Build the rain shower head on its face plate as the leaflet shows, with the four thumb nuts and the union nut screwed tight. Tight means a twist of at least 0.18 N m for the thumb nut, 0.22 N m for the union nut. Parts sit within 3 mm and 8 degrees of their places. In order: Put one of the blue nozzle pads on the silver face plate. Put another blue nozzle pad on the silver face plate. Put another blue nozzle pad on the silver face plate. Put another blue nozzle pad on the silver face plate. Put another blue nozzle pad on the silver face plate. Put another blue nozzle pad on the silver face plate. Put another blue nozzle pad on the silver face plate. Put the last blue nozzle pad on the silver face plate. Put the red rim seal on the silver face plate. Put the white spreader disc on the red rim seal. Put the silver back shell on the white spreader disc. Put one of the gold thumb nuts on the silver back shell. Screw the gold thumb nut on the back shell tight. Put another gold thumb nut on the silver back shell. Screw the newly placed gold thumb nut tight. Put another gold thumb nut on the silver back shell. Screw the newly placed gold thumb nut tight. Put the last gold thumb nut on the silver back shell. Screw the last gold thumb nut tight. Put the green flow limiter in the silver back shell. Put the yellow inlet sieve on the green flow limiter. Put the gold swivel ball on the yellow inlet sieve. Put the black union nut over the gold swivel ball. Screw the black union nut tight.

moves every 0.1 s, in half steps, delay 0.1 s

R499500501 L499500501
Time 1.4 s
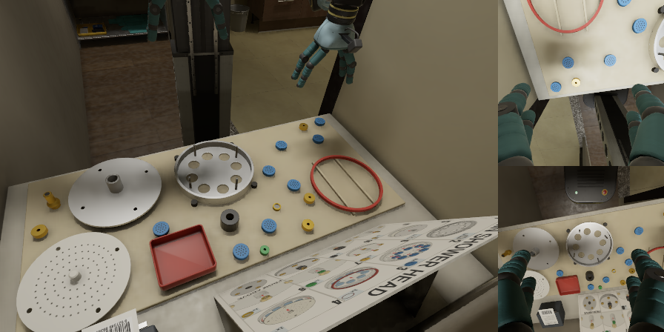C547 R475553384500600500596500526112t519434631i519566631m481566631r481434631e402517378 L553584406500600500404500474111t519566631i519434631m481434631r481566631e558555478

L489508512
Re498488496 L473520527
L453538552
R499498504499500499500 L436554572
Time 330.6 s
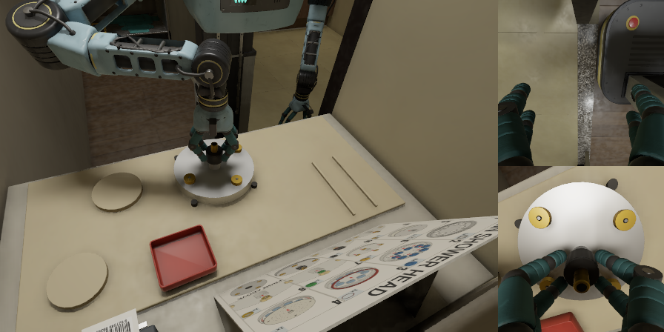C547 R488616367500600500598500518031t518476631i519524631m481524631r481476631e413558377 L568694502500600500409500458111t519566631i519434631m481434631r481566631e570571537

R500498500500354500500
R499500501500354500500
R500498500500354500500
R500500503499354501500
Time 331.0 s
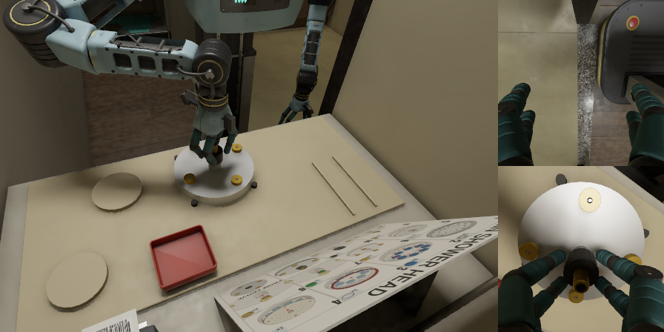C547 R489616367500600500548500587033t519476631i519525631m481524631r481476631e413557376 L568694502500600500409500458111t519566631i519434631m481434631r481566631e570570537

R500500500499354501500
R500500500499352501500e501484493
R499500501500352500500t500503500i500497500m500497500r500503500
R499498501500354500500t500504499i500496499m500496499r500505499
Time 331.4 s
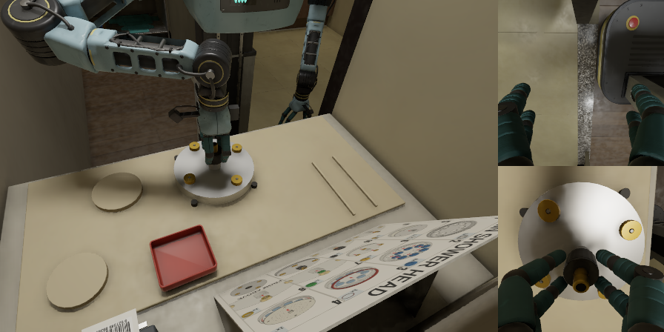C547 R489616367500600500463500593033t519476631i519525631m481524631r481476631e413555375 L568694502500600500409500458111t519566631i519434631m481434631r481566631e570571537

R499498501500358500500t500503500i500498501m500499501r500503500
R500500500500394500500t500505500i500490501m500491501r500505500
Rt500499500m500494500
R499502501500518500500t500499500i500499500m500498500r500499500
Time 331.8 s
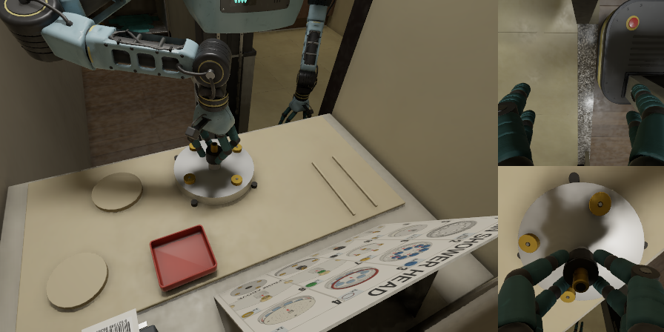C547 R489616367500600500407500536025t519480631i519521631m481520631r481479631e413553374 L568694502500600500409500458111t519566631i519434631m481434631r481566631e570571537

R500502500500582500500t500505498i500493496m500494497r500508497
R500502500500626500500t500512496i500484493m500485494r500517494
R500500500500642500500t500516494i500478489m500478490r500524490
R500500500500646500500i500478490r500522491
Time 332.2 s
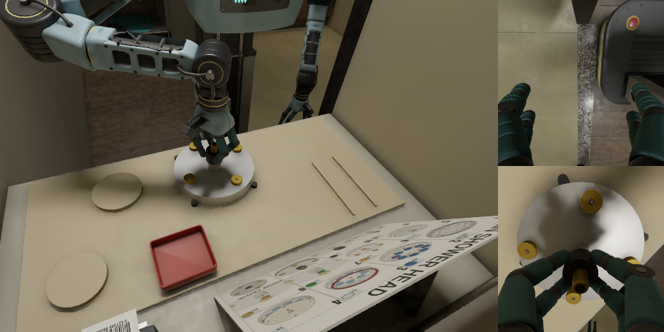C547 R489616367500600500422500563020t519481630i519517631m481518631r481481631e413554375 L568694502500600500409500458111t519566631i519434631m481434631r481566631e570571537

R500500500500646500500e501504501
R500500500500648500500r500520491
R500498500500648500500
R500498500500648500500
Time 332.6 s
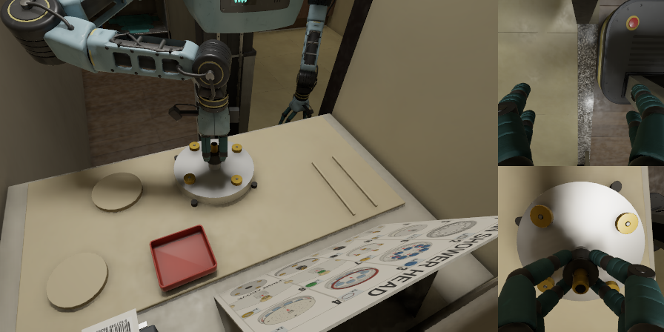C547 R489616367500600500499500600018t519483630i519517631m481517630r481483630e413555375 L568694502500600500409500458111t519566631i519434631m481434631r481566631e570570536

R499500501500646500500
R499498501500646500500
R499498501500646500500
R499498501500646500500
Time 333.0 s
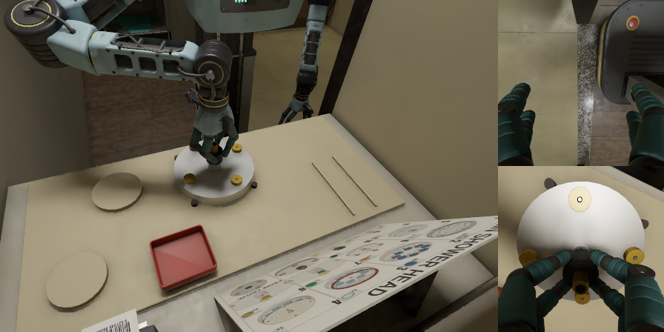C547 R489616367500600500577500564018t519483630i519517631m481517630r481483630e413557376 L568694502500600500409500458111t519566631i519434631m481434631r481566631e570570536

R499498501501646499500
R499498501501646499500e499506504
R499498501501648499500
R499498501500648500500
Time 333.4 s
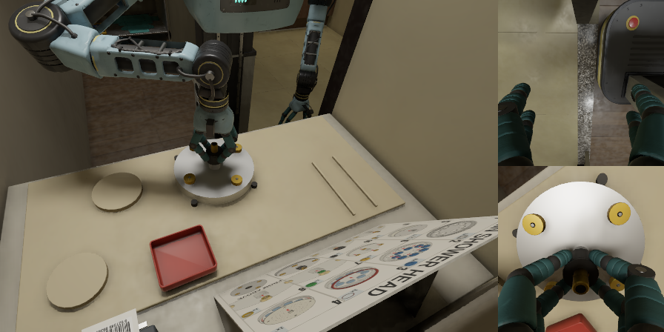C547 R489616367500600500598500482018t519483630i519517631m481517630r481483630e413560377 L568694502500600500409500458111t519566631i519434631m481434631r481566631e570570536

R499498501500646500500
R499498501500646500500
R499498501500646500500
R499498501500648500500
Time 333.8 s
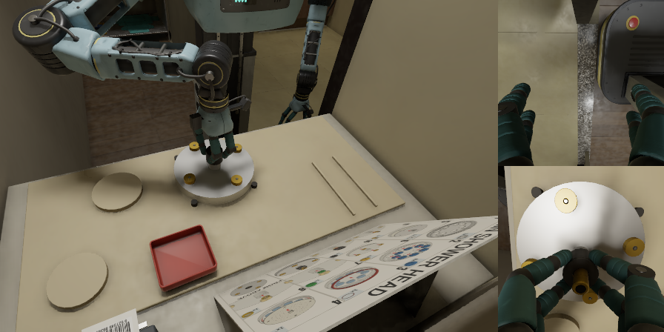C547 R489616367500600500548500412018t519483630i519517631m481517630r481483630e413562378 L568694502500600500409500458111t519566631i519434631m481434631r481566631e570570536

R499498501500646500500e502510504
R499498501499646499500
R499498501499646499500
R499498501499648499500
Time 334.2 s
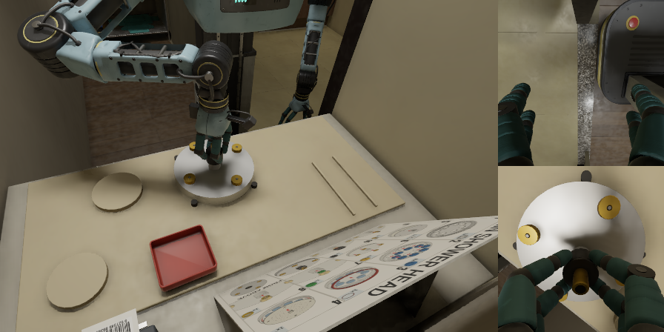C547 R489616367500600500463500407018t519483630i519517630m481517630r481483630e413564379 L568694502500600500409500458111t519566631i519434631m481434631r481566631e570570536

R500498500500644500500
R500498500500608500500
hold
hold
